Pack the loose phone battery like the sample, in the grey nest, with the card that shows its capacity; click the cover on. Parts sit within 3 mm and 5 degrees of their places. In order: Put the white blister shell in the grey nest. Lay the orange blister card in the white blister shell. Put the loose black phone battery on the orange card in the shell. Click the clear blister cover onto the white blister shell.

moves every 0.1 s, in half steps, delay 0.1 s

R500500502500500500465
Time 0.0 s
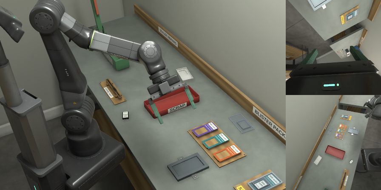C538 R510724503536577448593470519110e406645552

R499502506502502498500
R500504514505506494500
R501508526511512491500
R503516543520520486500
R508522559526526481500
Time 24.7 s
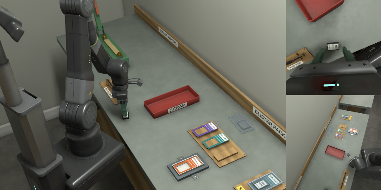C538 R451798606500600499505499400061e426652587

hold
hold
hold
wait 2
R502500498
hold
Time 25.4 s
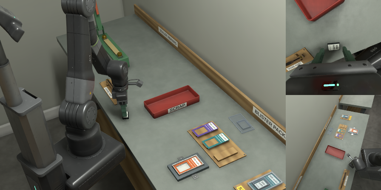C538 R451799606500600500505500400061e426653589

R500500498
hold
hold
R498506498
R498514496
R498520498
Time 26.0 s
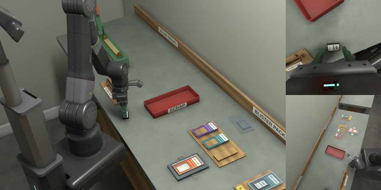C538 R451800606500600500505500400061e427653590

R500520498
R500516498
R500512500
hold
hold
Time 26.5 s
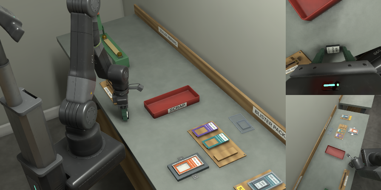C538 R451805605500600499505499400061e429656596

R500498498502500500482
hold
hold
hold
hold
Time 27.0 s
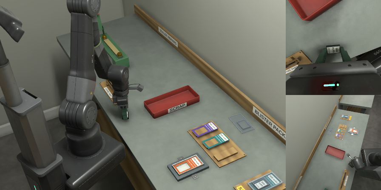C538 R451804605500600500505500400045e430656596

hold
R500492500500500500497
R500482496500498500500
R510468485500490500500
R522458468500480500500
R536456448500468500500
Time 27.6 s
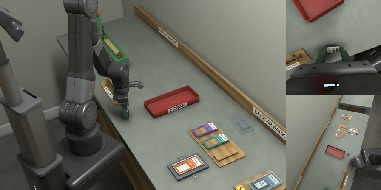C538 R452800603500600500511500401045e428654590

R546462431500458500500
R555470424500452500500
R557478420498448498500
R557484418498446498500
R557486418498446500500
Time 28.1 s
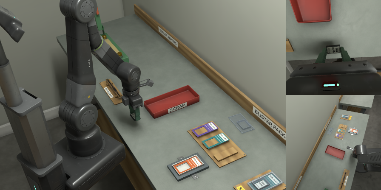C538 R466791584500600501551501414045e429648571

R560488416498448500500
R560492416498448498500
R559496418498446498500
R560498416498446500500
R560500416498446500500
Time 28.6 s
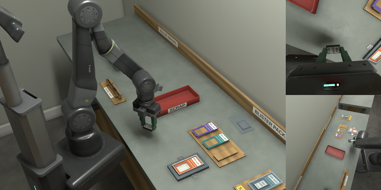C538 R481789562500600501586501449045e436648563

R560500416498446498500
R559504418498446498500
R559506418498448500500
R559508418498448500500
R559510418498446500500
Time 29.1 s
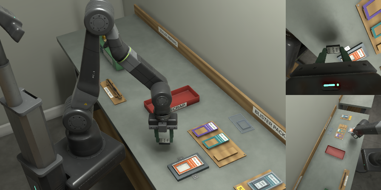C538 R496789542500600501600500491045e449652555

R557516420498448500500
R553520425498452498500
R543524438500460498500
R531526455500470500500
R517524474498482500500
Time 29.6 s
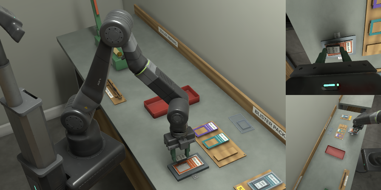C538 R510794521500600501593500535045e463659544

R507520489498492500500
R502512498
R500506500
R498502502500500498500
hold
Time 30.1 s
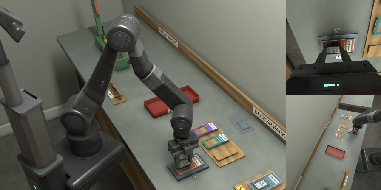C538 R513799517500600500590500543045e469662542

hold
hold
hold
hold
R498498502
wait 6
R498502500
R496506500
R496508500498500502500
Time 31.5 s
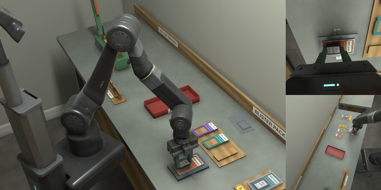C538 R513799518500600500590500543045e469662542

R498508500
R500508500
R500508500
hold
R498500502
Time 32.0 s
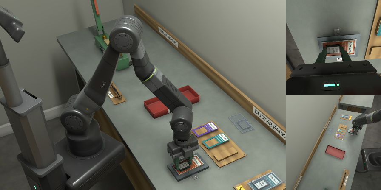C538 R513801517499600499590501543045e471664542

hold
hold
R498498500500500500510
hold
hold
hold
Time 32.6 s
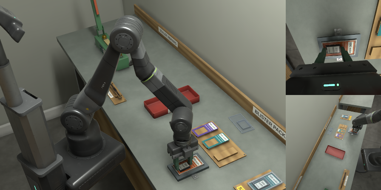C538 R513801517499600499590501543056e471664542

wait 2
R498492502
R500482502500500498500
R511468509500506496500
R524456521499516492500
R542456535498528482500
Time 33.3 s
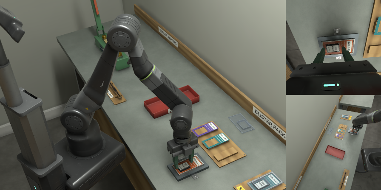C538 R514798518501600499591500542055e469662542

R557462545499536472515
R569472552504542468500
R572478556507544471500
R574482560513546475500
R576486563518548482500
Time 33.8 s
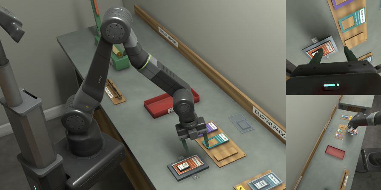C538 R530789530523597497597478509070e463658550

R576490563521548488500
R573494564523548492500
R571498564523548496500
R571500564522546500500
R571504564524546505500
